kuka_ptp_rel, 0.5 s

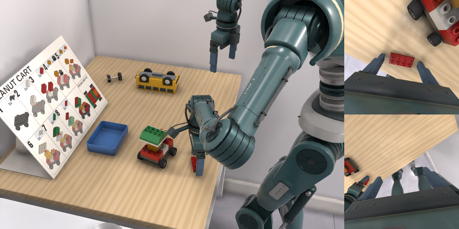R joints 121 -5 -134 107 -62 42 -94, 352 14 214, 0 0 -100, 0 -100 0, 110. L joints -5 61 -40 120 39 -73 91, 253 295 18, 1 1 -100, 69 -73 -1, 88. Torso joints 467. Base. Camera -220 1039 840, 49 -64 -59, -79 -61 1

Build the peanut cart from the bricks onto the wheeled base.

L: PTP_REL {A1 -0.01, A2 -0.31, A3 -0.16, A4 -0.54, A5 -0.20, A6 0.28, A7 -0.20}
L: GRIP(50.7)
